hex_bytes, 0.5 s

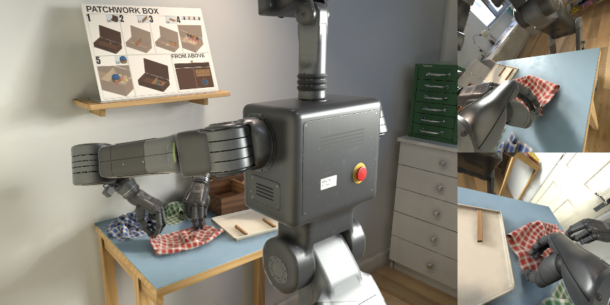R -102 587 1273, -1 100 -4, -24 -4 -97, 29, tips 15 25 124, 23 69 125, 6 69 126, -10 40 66, -22 39 59. L -246 561 1152, 3 100 -1, -100 3 9, 0, tips 16 -43 122, 23 -57 124, 6 -54 123, -10 -43 56, -22 -42 51. Base. Camera 604, 0 26 97, 100 2 0

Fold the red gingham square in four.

80280881F800800800D0680B87F7E18017B97ED8057B47E67FF7FF7EC8097FF7E4800800800800800800FFF800800800800800800800800800800800800800800800800800800
